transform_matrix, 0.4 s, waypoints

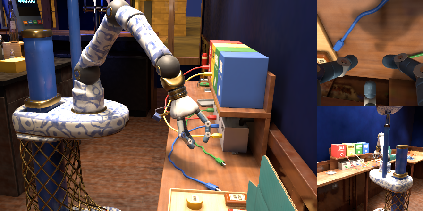R 568 -334 111, 40 -11 -91, 42 91 7, 41, tips 0 -28 147, 25 14 146, -25 15 147. Base. Camera 623 -1240 503, -18 94 -29, 98 20 1
matrix: -0.817 0.419 0.396 0.568 0.410 0.905 -0.111 -0.334 -0.405 0.072 -0.912 0.111; gripper: 0.041; thumb: 0.000 -0.028 0.147; index: 0.025 0.014 0.146; middle: -0.025 0.015 0.147
base: 0.000 0.000 0.000

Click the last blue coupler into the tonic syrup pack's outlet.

matrix: -0.780 0.480 0.402 0.607 0.465 0.874 -0.141 -0.397 -0.419 0.077 -0.905 0.054; middle: -0.025 0.014 0.147
